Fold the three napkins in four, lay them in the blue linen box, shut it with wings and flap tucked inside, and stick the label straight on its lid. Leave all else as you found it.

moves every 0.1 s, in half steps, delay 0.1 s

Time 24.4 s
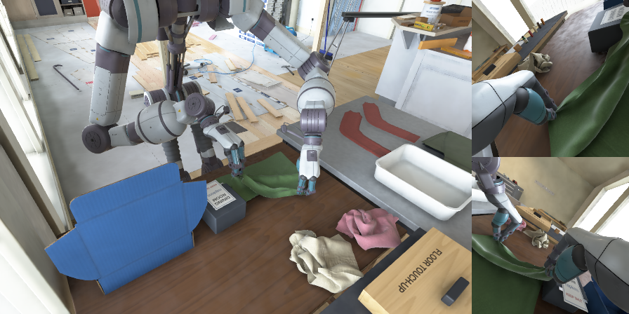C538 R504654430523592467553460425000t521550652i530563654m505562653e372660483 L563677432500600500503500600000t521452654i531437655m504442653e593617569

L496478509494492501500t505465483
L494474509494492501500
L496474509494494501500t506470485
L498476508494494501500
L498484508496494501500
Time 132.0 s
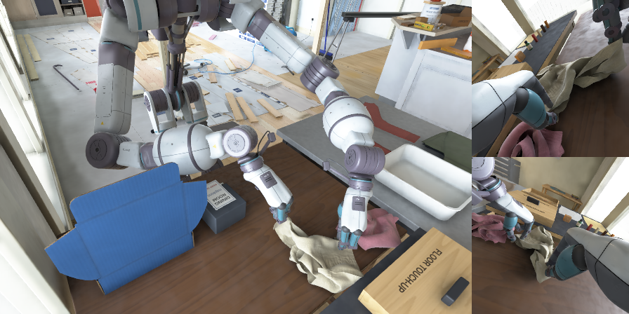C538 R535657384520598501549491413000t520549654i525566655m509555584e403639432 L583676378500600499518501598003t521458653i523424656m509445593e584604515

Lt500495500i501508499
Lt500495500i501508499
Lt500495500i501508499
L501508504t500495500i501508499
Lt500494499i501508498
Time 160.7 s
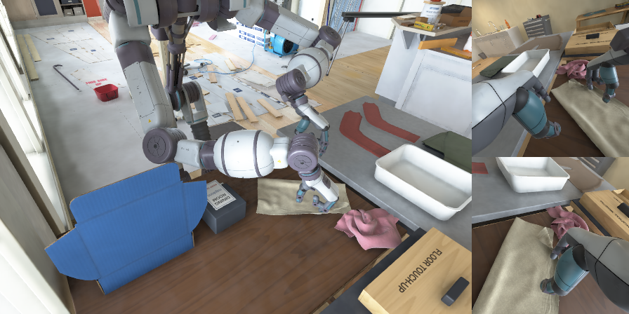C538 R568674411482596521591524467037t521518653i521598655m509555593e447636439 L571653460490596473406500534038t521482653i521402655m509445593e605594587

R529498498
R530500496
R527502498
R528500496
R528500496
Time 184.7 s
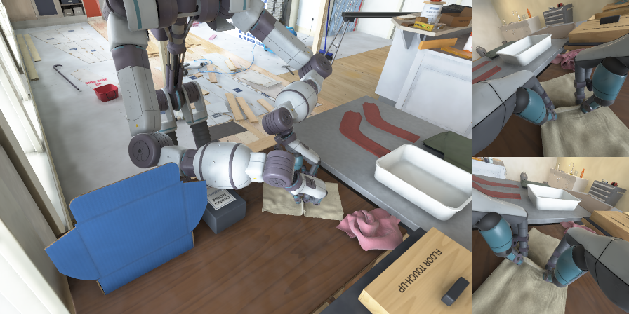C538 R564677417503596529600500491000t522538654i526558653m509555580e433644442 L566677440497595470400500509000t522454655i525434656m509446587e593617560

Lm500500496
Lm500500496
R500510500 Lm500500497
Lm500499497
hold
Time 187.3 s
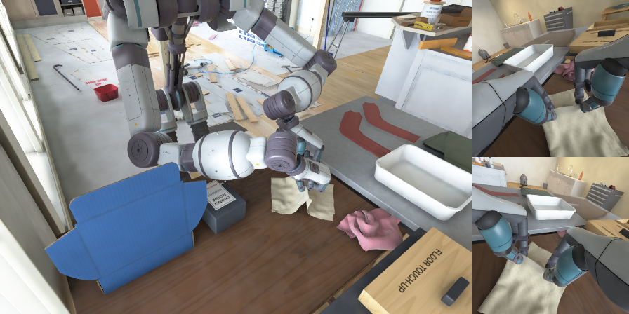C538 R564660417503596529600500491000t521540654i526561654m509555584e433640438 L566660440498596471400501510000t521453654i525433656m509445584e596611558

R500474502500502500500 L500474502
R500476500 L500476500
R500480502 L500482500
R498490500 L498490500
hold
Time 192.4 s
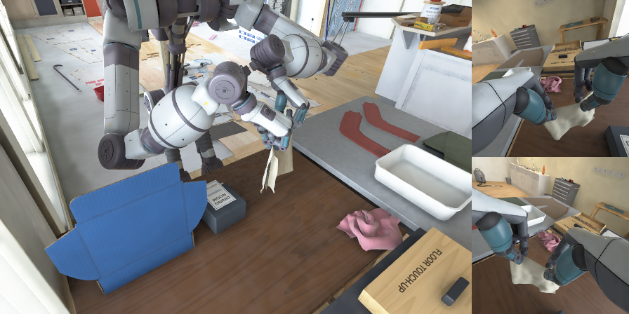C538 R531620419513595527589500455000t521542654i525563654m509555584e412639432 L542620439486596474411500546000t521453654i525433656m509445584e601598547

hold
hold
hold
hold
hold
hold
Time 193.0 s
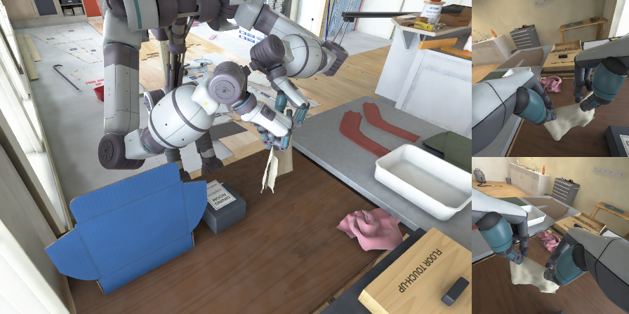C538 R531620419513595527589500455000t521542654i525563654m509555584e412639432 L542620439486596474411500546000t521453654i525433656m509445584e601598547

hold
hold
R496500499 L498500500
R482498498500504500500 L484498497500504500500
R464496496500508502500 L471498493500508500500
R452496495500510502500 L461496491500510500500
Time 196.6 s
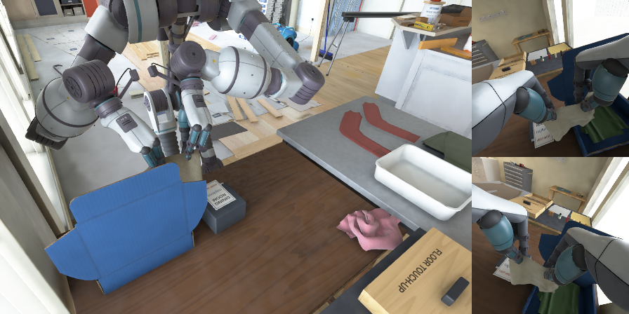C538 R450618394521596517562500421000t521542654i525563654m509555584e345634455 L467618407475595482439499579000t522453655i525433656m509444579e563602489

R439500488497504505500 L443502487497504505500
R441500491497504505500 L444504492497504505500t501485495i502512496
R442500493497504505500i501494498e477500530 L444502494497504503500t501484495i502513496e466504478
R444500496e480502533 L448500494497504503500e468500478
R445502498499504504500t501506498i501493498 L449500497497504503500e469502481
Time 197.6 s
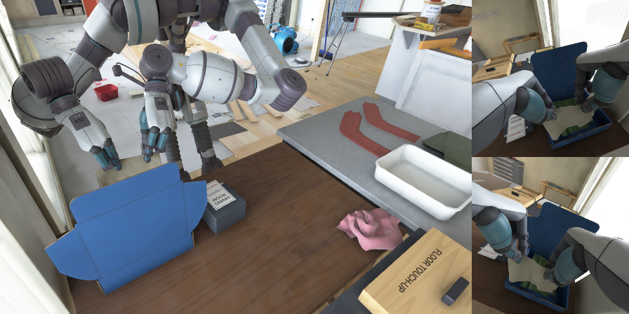C538 R422618392517598511557499418000t522541654i526562654m509555584e333633471 L440619405470593478443500582000t522453655i525433656m509444579e545604479

R449512517498500500500 L451510520e475472474
R453514516498500498500m500500501 L454514521498500498500t501486496i502512497e469494483
R460516516 L459516518498500498500i502511497e468506489
R466522513496500499500 L468522513497500497500t500487496i501510497
R474528506496500499500 L475528509i501511497m500500501
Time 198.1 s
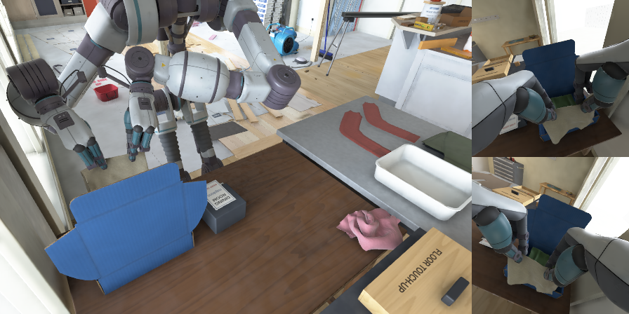C538 R411622396519598509557497418000t521542653i526562654m509555584e331636485 L429622409471593476443503582000t522453655i525433656m509444579e539599473

R481538504497500497500 L483538504497500497500t500489497i501508498m500501502
R485542503497500497500 L485542503497500497500t500488497i501509498m500501503
R491530502t501507498i501493498m500500499 L491530502497500497500i502510497
R496512501t500506499i500494498 L498512502t501486496i502511497m500499500
Li502513496m500500498
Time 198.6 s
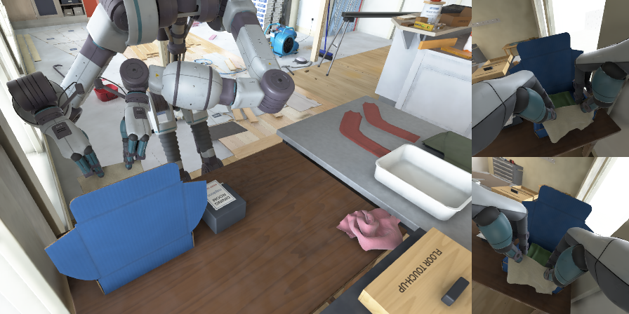C538 R407629397520598506557493418000t521542653i526562654m509555584e332640496 L425630410473593474443507582000t521452655i525432656m509445582e534603473

Li502512496m500500498
Lm500500498
Rt501509498i501494498m500500499 Lt501484495i502512496
Rm500500498 Lt500483495
Lt500485496i501510497
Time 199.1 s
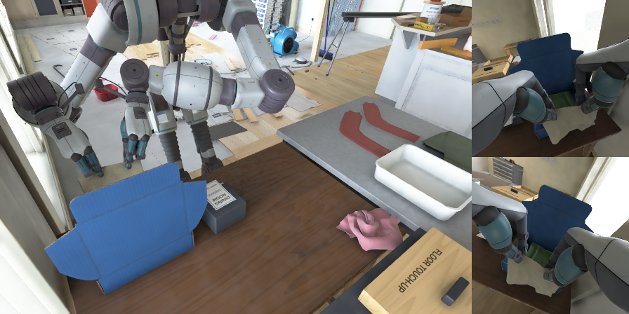C538 R407630397520598506557493418000t521541654i526561654m509555583e332640497 L425630410473593473443507582000t522454655i525434655m509444579e535603473

Lt500484496i501511497
Rt501510497i501493497m500501498 Lt500483495i501512496
Rt501511497i502492497 Lt501483495i502514496
Ri502491497m500501498
Rt501512497
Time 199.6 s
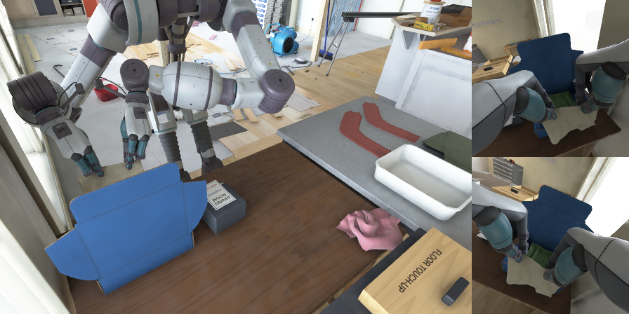C538 R407630397520598506557493418000t521540654i526560654m509556580e332640497 L425630410473593473443507582000t521453655i525433656m509444579e535603473

hold
Rm500500499
hold
hold
hold
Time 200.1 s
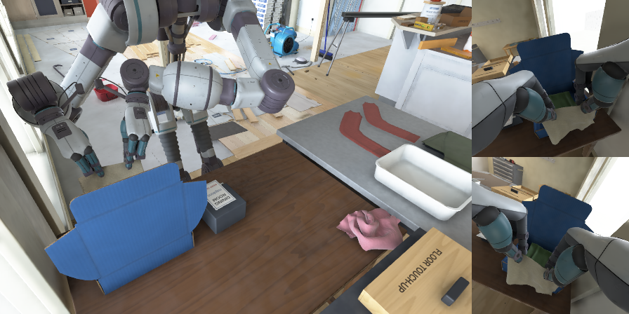C538 R407630397520598506557493418000t522541654i527561654m509556579e332640497 L425630410473593473443507582000t521453655i525433656m509444579e535603473

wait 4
R500488500 L502488500e503490495
R502476502 L502476502502500502500e504486493
R501468506502500500500 L499466504
R498470510503498503500 L496468507503502503500t501485495i502512496
R490478516505498503500t500509498i500494498 L491478514505502503500t500488496i501510497
R485490521505500503500t500506498i500496498m500500502 L487490522505500503500t500488497i501508498m500500502
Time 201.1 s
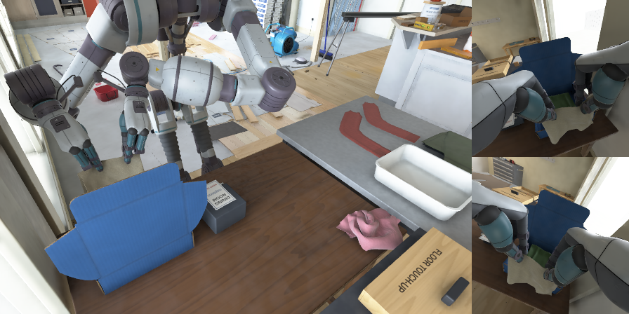C538 R407624398520598507557495418000t521541654i527561654m509556579e330639493 L425624411472592475443505582000t521453655i525434655m509444579e535600472

R482504525505500503500m500499503 L482504525505500503500m500501503
R485514523m500499504 L483514523m500501504
R489524512m500499503 L489524514500500500500e495508503
R495530503498500498500m500500502 L495530505m500500502e499504504
R498530498m500500502 L501530496497500497500
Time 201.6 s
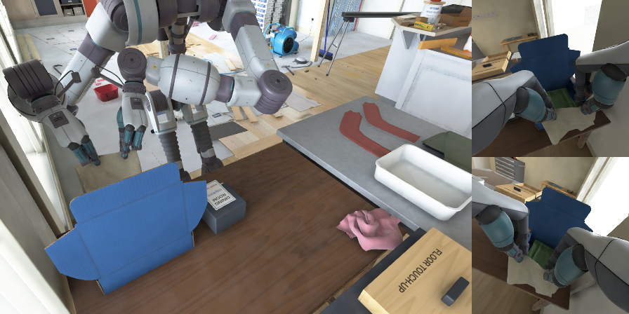C538 R403626404518598510557498418000t521539654i526559653m509555582e329638498 L421626416470593478443501582000t521453655i525433656m509445583e532603472

R500528498 L501528496
R500516498498500500500 L500516498
hold
hold
R500500500
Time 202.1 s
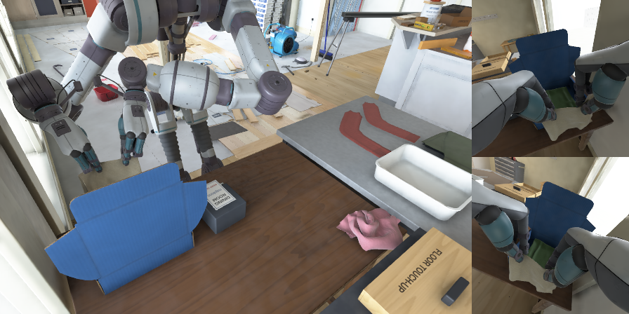C538 R403631403519598509557496418000t521539654i526559653m509555584e331640502 L421631416471593476443503582000t521453655i525433656m509445584e533604473

hold
hold
hold
hold
hold
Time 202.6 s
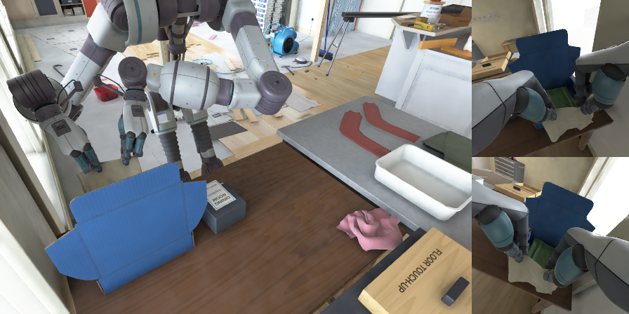C538 R403631403519598509557496418000t521539654i526559653m509555584e331640502 L421631416471593476443503582000t521453655i525433656m509445584e533604473

hold
R504506491498500498500e511510498 L506506491498500498500
R510512484497500497500 L510512482497500497500
R513516478495500497500 L513516476495500497500
R513514476495500497500 L513514476495498497500
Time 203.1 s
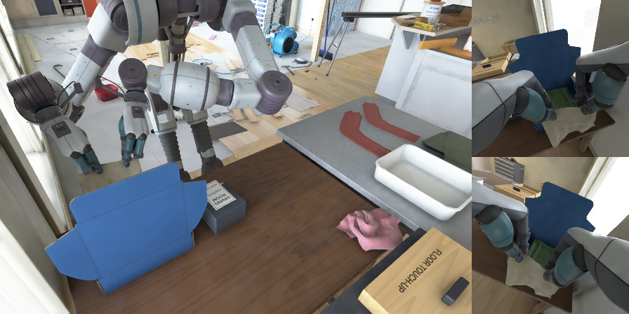C538 R404632402520598508557495418000t521539654i526559653m509555584e332641502 L422632414472593475443505582000t521453655i525433656m509445584e533604473

R513516478495500497500 L515514479495498497500
R513516478495502495500 L515516479495500495500e504514509
R515516479495502495500 L515516479493500494500e502528519
R517516477493500494500 L515518479493500496500i502509497e502526517
R518516475493500496500 L517516477493500496500t501487496i502510497e508514512
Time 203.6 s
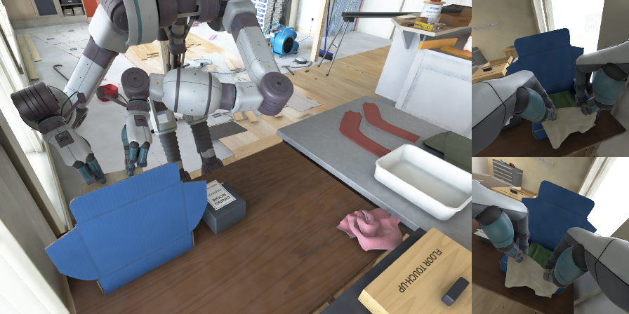C538 R408636396523597504556490418000t521539654i526559653m509555584e336644501 L426636408475592471443510582000t521453655i525433656m509445584e534607475

R518520475493500496500 L518520475493500494500t500488497i501509498e505520515
R518520473493500496500 L518520473493500494500e501532523
R518522473491500494500 L518522473493500494500i501509497e501530521
R518522475491500494500 L520524474491500496500t501488496i502512496e503534521
R518522475491500494500i500497499 L520522474491500496500t501487496i502513496m500500498e501536525
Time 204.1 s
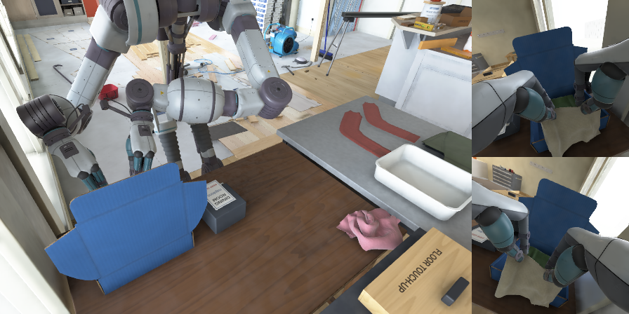C538 R413641389527596498556483419000t521539654i526559653m509555584e341647501 L430641401479592466444517581000t521452655i524432656m509445584e535613479

R518524473491500494500 L520526476491500494500t501488496i502512496e501530523
R518526473491500494500 L520524474491500494500t501487496i502513496
R518528473491502494500t501509498i501496499m500500499 L520528476491500494500t501486496i502514496m500499498e502522519
R518530473491500494500t501508498i501497499 L520530474491500494500t501485496i502515496m500499498e496534526
R518530475491500494500t501508498i501496498 L520530476489500493500t501484495i502515495m500499498e497530524
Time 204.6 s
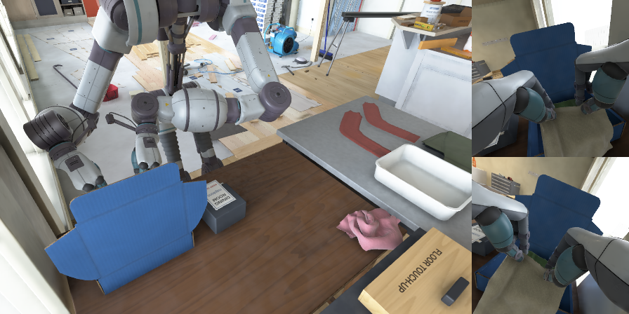C538 R417647382532594491555474421000t521540654i526560654m509555584e346651501 L435647394483590459445526579000t521452655i524432656m509445582e535619484

R518528475491500494500i500496499 L520530474489500493500m500500498e501516515
R518528473491502494500i500495498 L520528474491500494500e498522518
R518528473491500494500 L520528474491500494500e492532525
R518526473491500494500m500500501 L520526474491500496500e495526521
R518524473491500496500 L520524474493500496500
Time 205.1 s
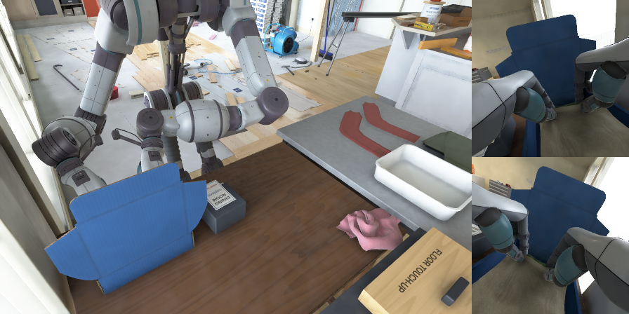C538 R422654375537592485554466423000t521542653i525562654m509555583e353655502 L440654388488587453447535577000t521452655i524432656m509444579e534626489

R521524472493502496500t501507499i501493498m501500500 L520522474493500496500
R521522472495500497500t501506499i501494498m500500499 L521522472495500497500
R518520473495500497500 L520522474495500497500
R516520475495500497500i501495498 L520520474495500497500e505496497
R515520477495500497500m500500501 L517520479495500497500e505496497
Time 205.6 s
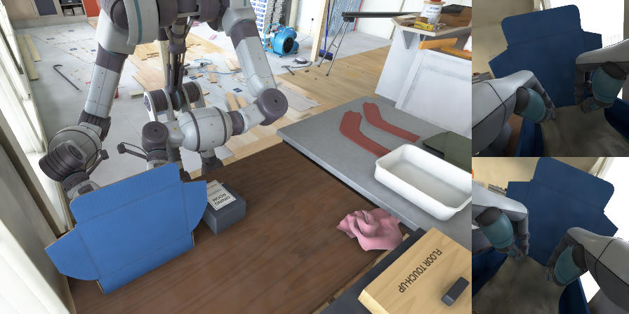C538 R427659368540589479552459425000t521542654i525562654m509555583e358657500 L445659380491585448448541575000t521452655i524432656m509444579e534627491

R515520479495500497500 L517518479495500497500
R513522480495500497500i501494498 L515522481495500497500e491516512
R512522482495500497500 L514524483495500497500e485530523
R512524484495502497500 L511524486e485528521
R511524486497502497500 L511524486497500497500
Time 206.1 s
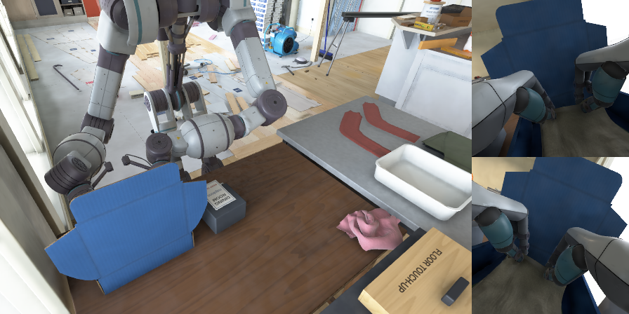C538 R431665362542587476551455427000t521542653i525563654m509555584e362659498 L449665375493583444449545573000t521452655i524432656m509444579e533629492

R509526486497500497500 L511524486495500497500
R509522486497500497500 L511524488t501485496i502514496
R504516493e514506501 L506516493i502515495
R502506498 L503506497t501484495
R500500500 L500500500498500500500t501484495i502513496
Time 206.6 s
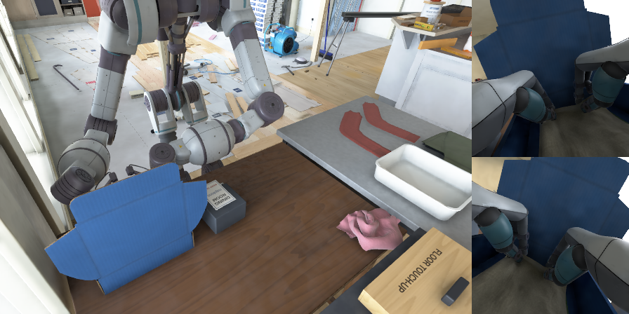C538 R434670359544586473550452428000t521542653i526563654m509555584e365660498 L452670371495581442450548572000t521453655i525433656m509444579e532632494

Lt501487496i502509497
Lt500488497m500500502
Lm500501504
Rt501504499i501496499m500500501 Lt500489497i500506498m500501504
Rt500502499i499503500m500500504 Lt500495498i499499500m500501506
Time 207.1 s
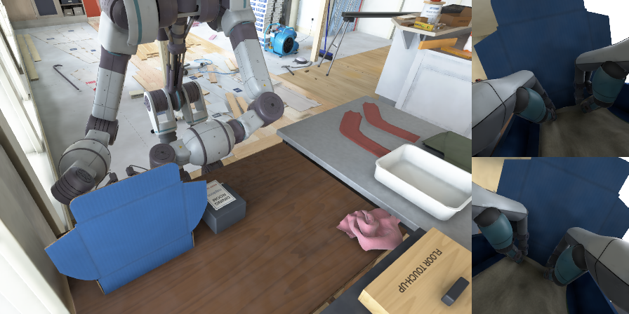C538 R434670359544586473550452428000t521542653i526563654m509555584e366660498 L452670371495581441450549572000t521455656i526435655m509445581e532632494

Rt500499500i498510501m500500507 Lt500502497i498489501m500500508
Rt500498500i497516502m500500507 Lt500505498i498486501m500500508
Rt500498500i497519501m500500505 Lt501505498i498484501m500500507
Ri498514501 Li499490499
Ri499506499 Li500499499
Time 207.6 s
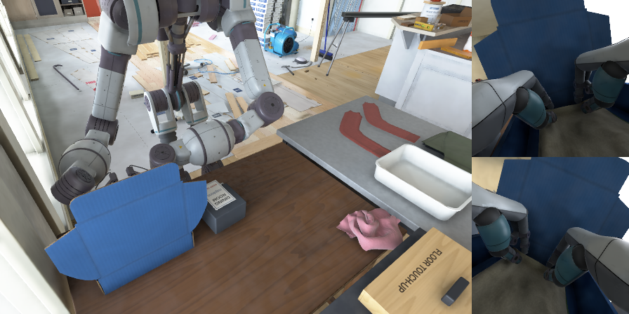C538 R434670359544586473550452428003t521541653i524574657m509554592e366660498 L452670371495581441450549572003t521458653i523424656m509446591e532632494

Ri500498498 Li501503499
hold
Lt499500500
Ri500499500 Li500501500
hold
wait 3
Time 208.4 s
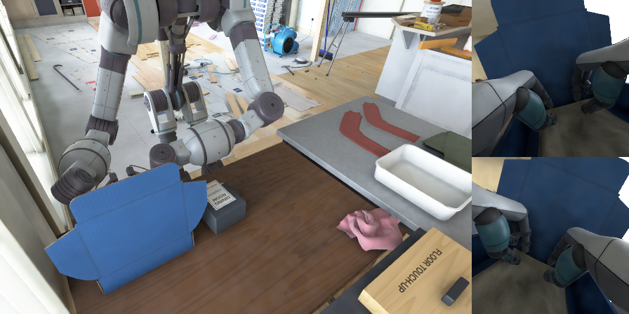C538 R434670359544586473550452428005t521540653i524576655m509555593e366660498 L452670371495581441450549572005t521460653i524424655m509446593e532632494

hold
R498490500 L500490500
R498480500 L500480502
R498472500 L500472502e508488492
R498470502 L499470504502500500500
R495464503502498502500 L499464504505500503500
R495458505505498505500 L498460508507500506500
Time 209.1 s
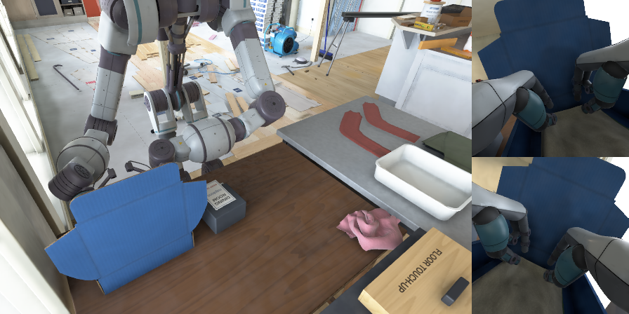C538 R433665359544586473550452428005t521540653i524576655m509555593e365660497 L452665372495581442450549572004t521460653i524424655m509446593e533630493

R494452507509500506500 L500452510509500506500e512486492
R494452509510500508500 L499450514511500507500e512484490
R491450512512500509500 L498448516512500509500e512484490
R488452516512500509500 L497454522512500509500e512488494
R488454518513500507500 L499454524511500507500e511490496
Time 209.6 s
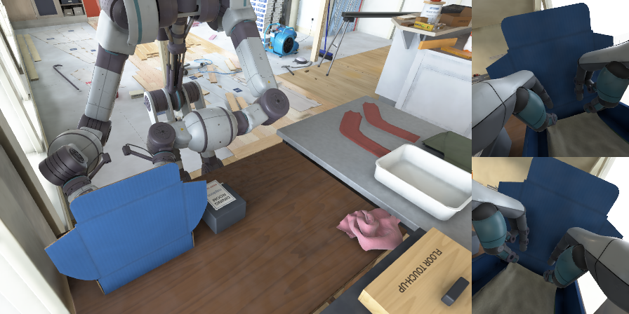C538 R431654361539590479553460425005t521540653i524576655m509555593e360657491 L451654375490585448448540575004t521460653i524424655m509446593e536627492

R488458518511500507500 L496458526511500507500e509492498
R488466518509500506500 L499466524509500506500e507494497
R488470516507498506500 L500472520507498506500
R491476514507498506500 L500478518507500504500
R492480510505500503500 L498480516505500503500
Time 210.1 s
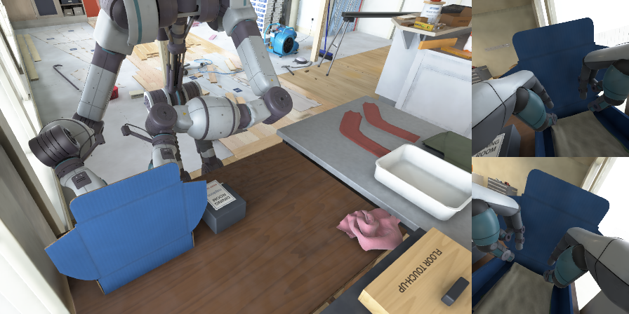C538 R428645366534593487554469422005t521540653i524576655m509555593e355654486 L450645382485588455445531578004t521460653i524424655m509446593e538626491

R496490507 L500488510
R499496504502500500500 L499496504502500500500
R500498500 L500500500
hold
hold
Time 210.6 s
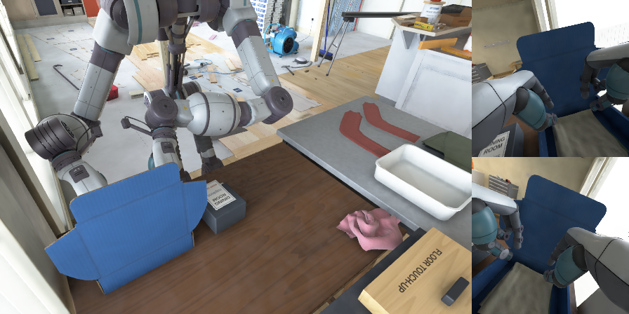C538 R427642368533594489555472421005t521540653i524576655m509555593e353652485 L450642384484589458445528579004t521460653i524424655m509446593e539626491

hold
R505482515502500502500t500498500i500502500e501500494 L510480519504498501500t500502501i499498500
R508464528505500503500t500495500i499505500e496494489 L521462535508498502500t500505501i499494500
R512450538507500506500t500492500i499508500e492490482 L529450545510498502500t501508500i499491499
R514452538509500506500t500493500i499507500 L531452546510500502500t501510500i499489500
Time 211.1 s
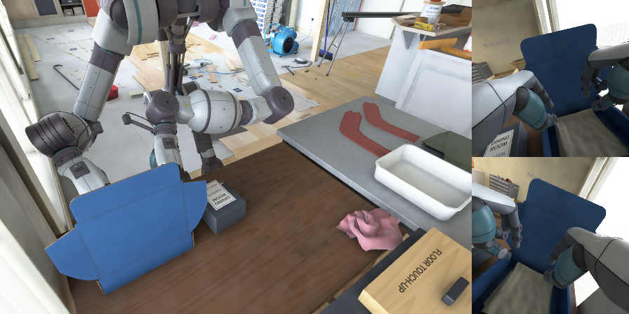C538 R428639371532594491555474421007t521538653i523578655m509555593e353652484 L452639387484590460444525579007t521462654i523422655m509446593e541625492

R518460539509500506500 L531458544512500503500t500512500i498489500e531488507
R519462535509500506500 L534462540512498503500t500510500i499491500e531486507
R524468532509498506500i500501500 L538468539512498501500t500506500e531488509
R528476531509498506500 L542478540510498500500e533492516
R534488530507498504500 L545486539510500500500
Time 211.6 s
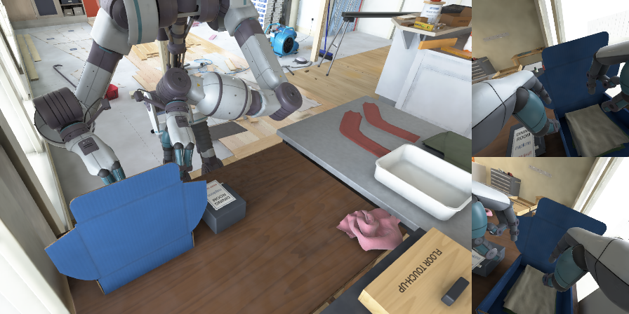C538 R432628380527596497556482419017t521532653i523584655m509555593e351649478 L460629398482593467443517580029t521476653i522408655m509446593e548622494

R537492529503496503500 L549494536508500500500
R541500530501494504500 L553498537507500497500
R544500530501494504500 L557500537507498497500e545494535
R550500534502494502500 L557498539507500497500e547490537
R552498534502494502500 L561500538507500497500e550492542
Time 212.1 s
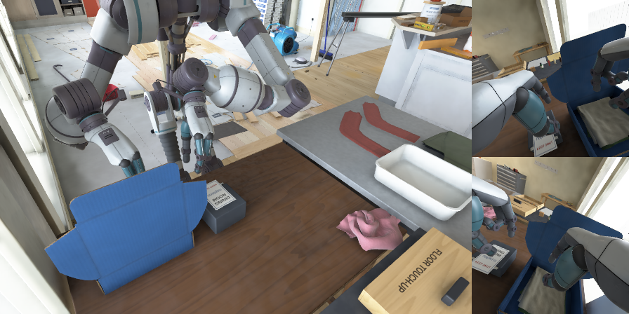C538 R441627388523597501559487421018t521532653i523585655m509555593e352648474 L473627408483595473443513581030t521477653i522407655m509446593e558622502

R555500537501494504500 L563502541505500497500e549494546
R557500537501494504500 L567500542505498497500e551492548
R561498540502492502500 L568500542507498497500e550490550
R561498540500492502500 L568500542507500497500e549488554
R562500543499494504500 L568500542507500497500e551488556
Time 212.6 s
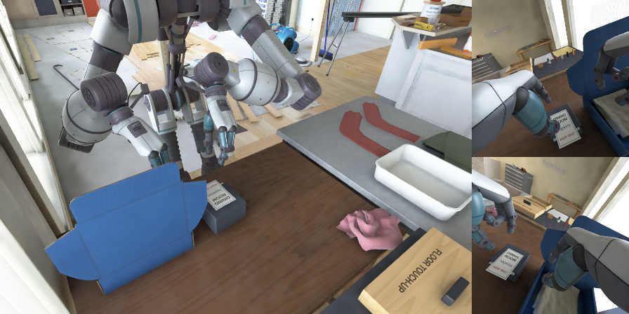C538 R455627397520598503564489424018t521532653i523585655m509555593e358649469 L489627418486596477443511581030t521477653i522407655m509446593e571620513

R562500543501494504500 L570498542507500497500e550484558
R562500543501492504500 L570500542507500497500e548484560
R563498541502492502500 L571500540507500495500e546482561
R561500540502492502500 L567502540e544480561
R559500538501492504500 L565500539505500497500e543478563
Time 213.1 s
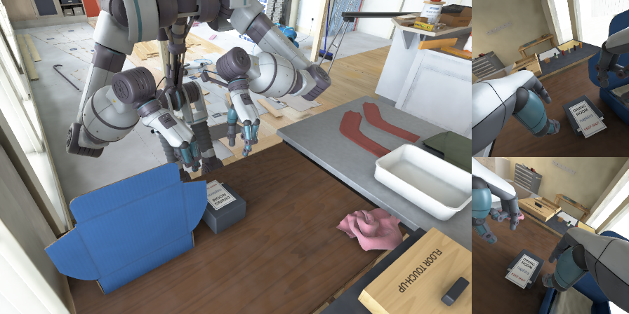C538 R470627407516599504569492428018t521532653i523585655m509555593e367651464 L507627429488598482443508582030t521477653i522407655m509446593e583616528

R562504532499490504500 L565502537505502497500e542478569
R568504525499488504500 L568502536503504497500e541474575
R572514518499486504500 L570506534502506498500e539474581
R577518513499486504500 L573508533502506498500e539472583
R581520506500488502500 L571510530502504498500e535470584
